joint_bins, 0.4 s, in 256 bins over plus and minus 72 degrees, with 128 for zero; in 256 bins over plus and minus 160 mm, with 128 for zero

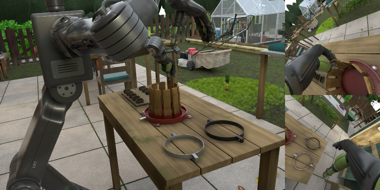R joints 114 84 -79 128 -92 89 -136, 378 -332 1186, 0 0 -100, 100 0 0, 96, tips 15 -12 123, 21 106 124, 4 106 125, -13 107 122, -28 104 102. L joints 59 19 -68 96 21 -108 93, 534 96 939, 4 2 -100, -81 -59 -5, 3, tips 16 -38 124, 24 -56 125, 6 -56 125, -10 -42 56, -22 -41 51. Torso joints 467. Base. Camera -54 -1004 1286, 34 88 -32, 92 -38 -8

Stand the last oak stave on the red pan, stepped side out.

128 128 128 128 128 128 128 255 128 128 128 128 128 128 128 128 128 128 128 128 128 128 128 128 128 128 129 129 129 126 0 128 128 128 128 128 128 128 128 128 128 128 128 128 128 128 128 128 128 128
